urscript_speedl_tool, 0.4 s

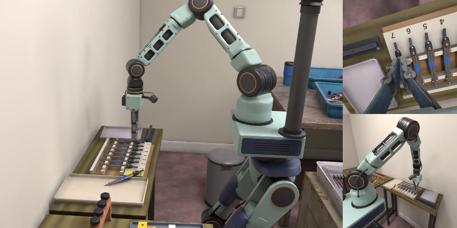R -130 612 1484, 0 100 0, -5 0 -100, 2. Base. Camera 1471, 1 33 94, 100 -4 0

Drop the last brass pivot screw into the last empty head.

speedl(in_tool([-0.002, -0.001, 0.009, 0.00, 0.00, 0.00]), a=5)
rq_move(255)
set_base([0.000, 0.000, 0.000])
